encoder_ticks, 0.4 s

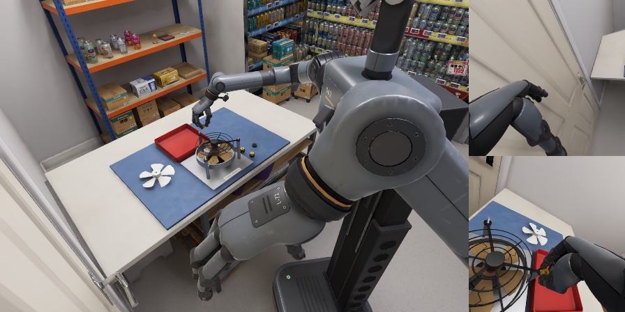R joints -8 64 4 93 76 -52 -19, 504 -537 191, 0 1 -100, 97 23 0, 9, tips 17 34 124, 25 59 125, 6 60 124, -13 41 58. L joints -5 88 50 121 94 -97 28, 431 416 614, 0 0 -100, -100 0 0, 96, tips 17 13 122, 29 -106 123, 6 -107 125, -18 -107 121. Torso joints 863. Base. Camera 459 601 946, -6 -76 -65, -99 12 -5
1955,2776,2091,3108,2912,1462,1833,9,17,34,124,25,59,125,6,60,124,-13,41,58,1990,3049,2619,3422,3115,939,2372,96,17,13,122,29,-106,123,6,-107,125,-18,-107,121,863,0,0,2048

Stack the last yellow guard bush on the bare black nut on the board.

1631,2705,2256,3348,2686,1522,2150,0,18,42,122,24,53,124,6,57,123,-13,42,57,1990,3050,2617,3420,3115,941,2371,96,17,13,122,29,-106,123,6,-107,125,-18,-107,121,863,0,0,2048
